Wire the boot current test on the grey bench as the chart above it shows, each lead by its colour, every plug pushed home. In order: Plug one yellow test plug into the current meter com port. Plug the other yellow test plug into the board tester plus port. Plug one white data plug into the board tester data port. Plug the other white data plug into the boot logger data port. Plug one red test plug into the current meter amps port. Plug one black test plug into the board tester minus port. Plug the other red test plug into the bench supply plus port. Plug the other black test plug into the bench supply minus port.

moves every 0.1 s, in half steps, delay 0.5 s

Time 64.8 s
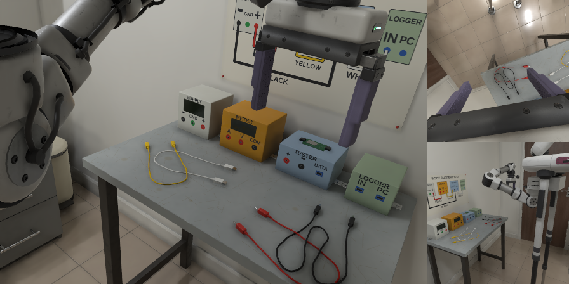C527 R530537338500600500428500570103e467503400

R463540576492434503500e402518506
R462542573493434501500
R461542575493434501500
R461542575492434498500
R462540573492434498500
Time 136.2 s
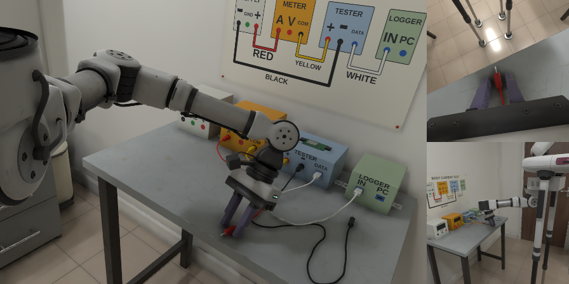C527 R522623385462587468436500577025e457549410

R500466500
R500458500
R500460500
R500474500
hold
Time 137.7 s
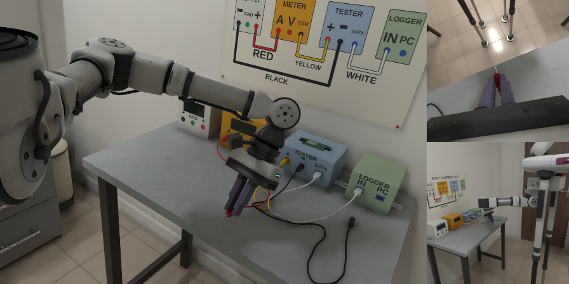C527 R522611388464587465430500571010e454544411

R480500568500434500500
R480500568500434500500
R480502568500434500500
R480502568500434500500
R483500567500434500500
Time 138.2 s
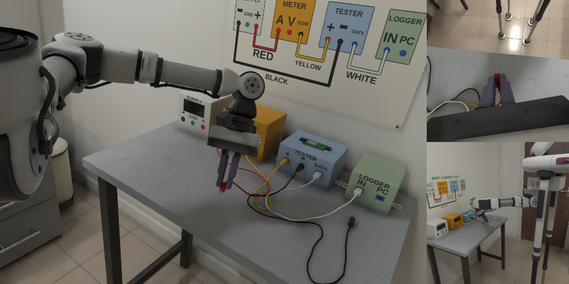C527 R516606405490586451402499519010e436543410

R483500567502434501500e452490485
R481502566502434501500
R480500568502434501500
R480500568501432498500
R480500568501432498500
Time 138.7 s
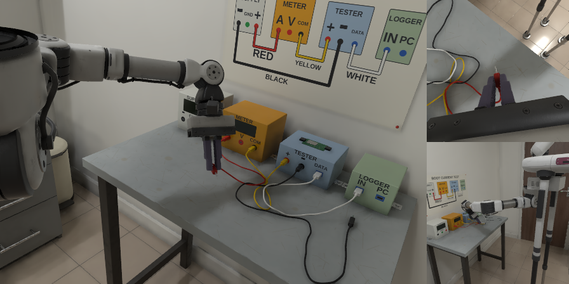C527 R512606424520586453409499459010e421544407

R480500568502434501500
R482500569502434501500
R482502569502434501500
R480500568502434501500
R480500568500434500500
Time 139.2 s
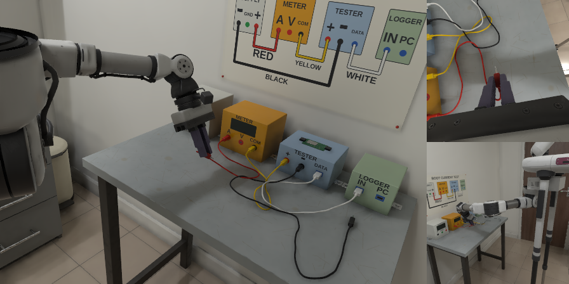C527 R507607442543586474449499414010e410542403

R480500568500432500500
R480500568502432501500
R483502567502434501500
R483510567502434501500e536446509
R480518568502434501500
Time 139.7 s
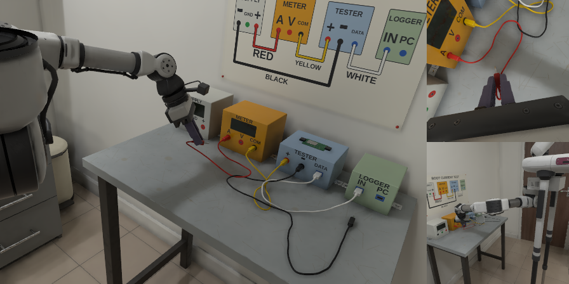C527 R502607460550587502506499400010e405536400

R485526562502442501500
R492532554500454500500
R503528544500470500500
R509516536501482503500
R511506523
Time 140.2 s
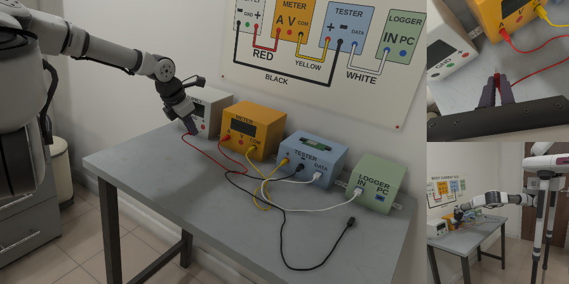C527 R497609478539587531562499422010e412524402

R507502512500498500500
R504500506
hold
hold
hold
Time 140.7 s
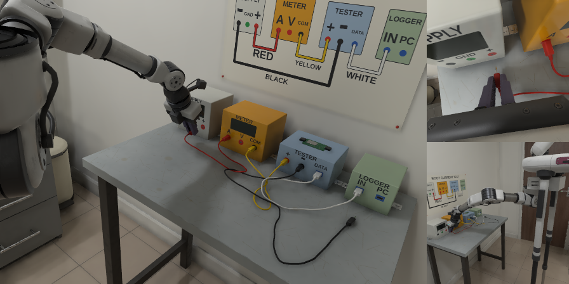C527 R497614488530587539580500440010e422525406

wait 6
R501500503
R505500507
R507498508502500501500
R507498508
R506498510
R506498510
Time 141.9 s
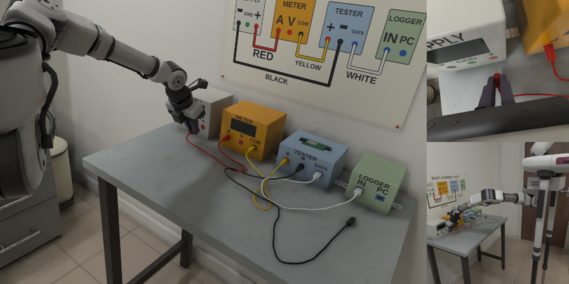C527 R498614489530587539580500440010e424526406

R507500508
R507500508
R506500510
R506500510
R509500513
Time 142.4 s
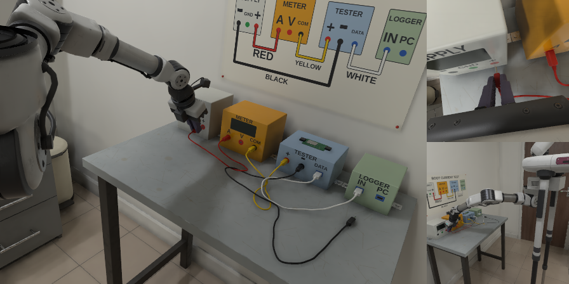C527 R500614492530587540580500440010e426527407

R509502513
R508502511
R510502512
R511502514
R512502517
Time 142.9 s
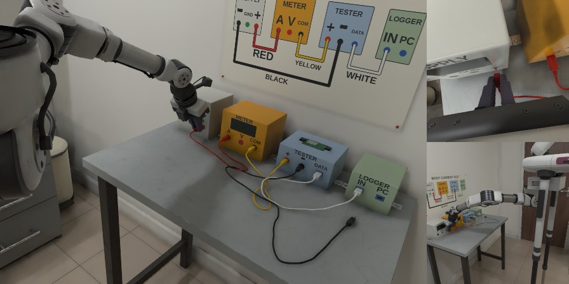C527 R502613494530587540580500440010e428529408

hold
R505502504
R503502504
hold
R503502504
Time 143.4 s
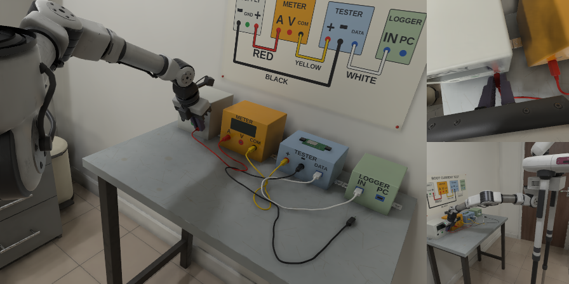C527 R503613495529587539580500440010e430530409

hold
hold
R500502500500500500500
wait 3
R500502500500500500519
hold
hold
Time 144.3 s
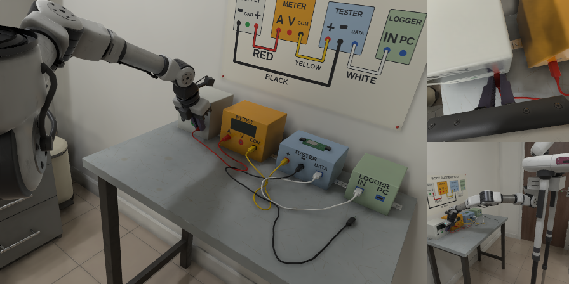C527 R503613495530587540580500440010e430530408

hold
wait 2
R500496500
R497488496
R496476489
R495462478
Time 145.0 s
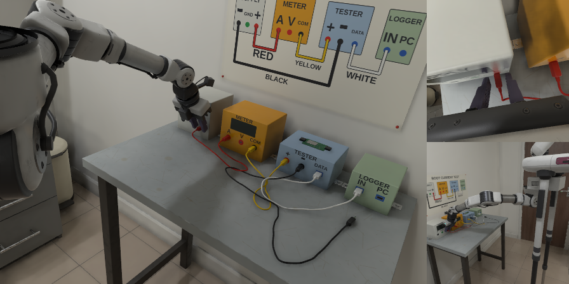C527 R503614495530587540580500440029e429530408

R504456464
R526468451500502500500
R553484437500504500500e507468495
R575496423500504500500e516480499
R589500412500504500500e523490502
R596500409500504500500e530498506
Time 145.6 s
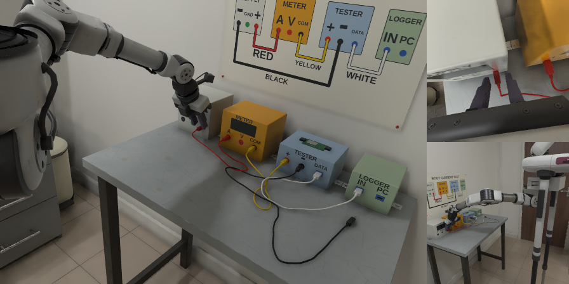C527 R502608492530587540580500440029e426523406

R596498409500504500500
R596500407500506500500
R596500407500506500500e549508508
R596500409500504500500e548520510
R596500409498504499500e561514507
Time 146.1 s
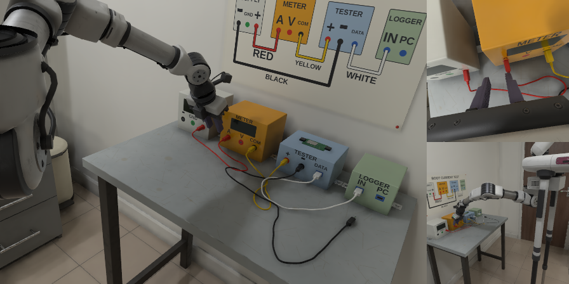C527 R519605473531587539578500437029e431517406

R596500409500506500500e572502502
R596500409500506500500e579502498
R596500409e580504495
R595500406500504500500e585504490
R595500406500506500500e589508486
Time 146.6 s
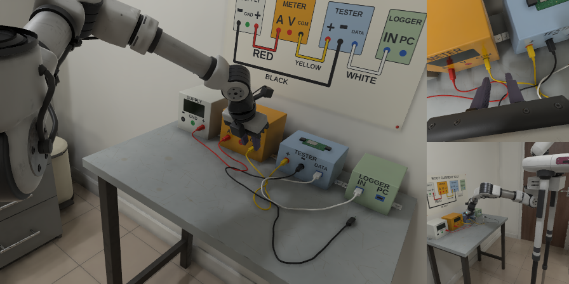C527 R544604448533587538575500434029e445518408

R594500408500506500500e589510481
R595504410e592516476
R588512414501504498500e586518473
R573526427501504498500
R555536447500504500500
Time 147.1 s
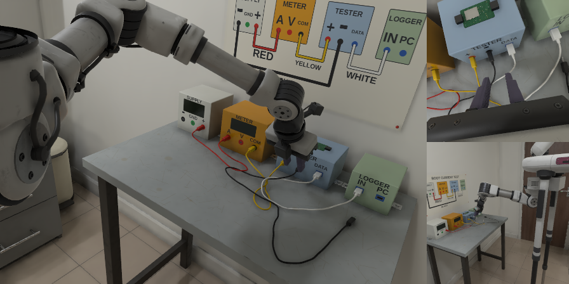C527 R569604423534587536572501431029e467520406

R533540469
R516532486
R504518495
R501508498
hold
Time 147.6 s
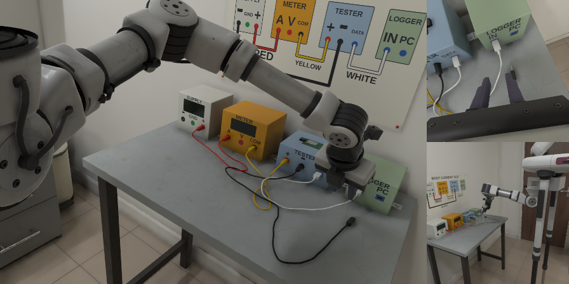C527 R591608402536586535569500428029e489526400

hold
hold
R499504502
R501510503
R505522504
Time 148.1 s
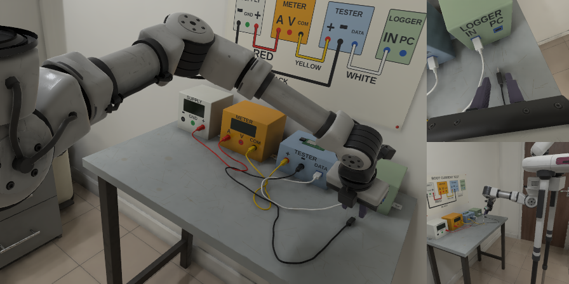C527 R594614399536587535569500428029e492529399

R505528503
R504530502
R503528499
R500520500498498499500
R499510502
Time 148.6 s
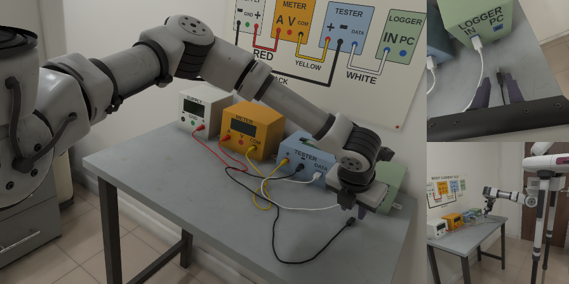C527 R594615399536587535569500428029e492529399

hold
R500502500
R500500500500500500470
hold
hold
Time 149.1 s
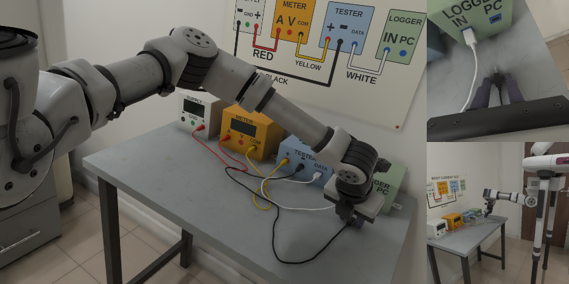C527 R595622399536587534570499428029e493534398

hold
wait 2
R500498500
R500484500
R500466500
R500456500
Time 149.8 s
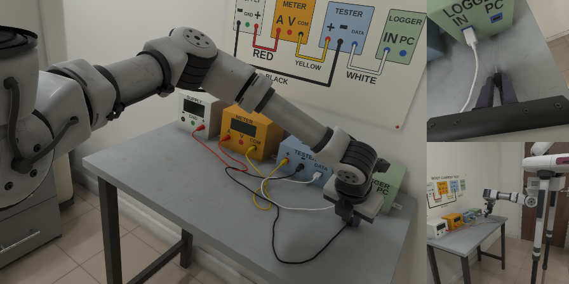C527 R595622399536587534570499428011e493534398

R501458498
R501476498
R500492500
hold
hold
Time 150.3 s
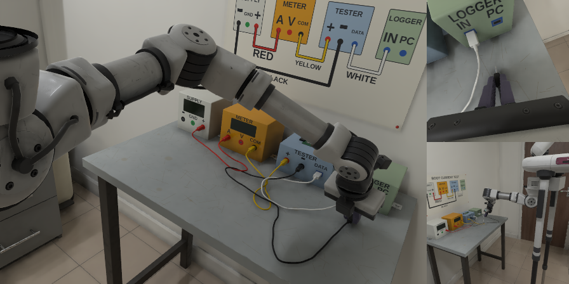C527 R595619400536587534570499428010e493532399

R489490508
R477480520
R454468540
R433464556500498500500e430460524
R413474573500496500500
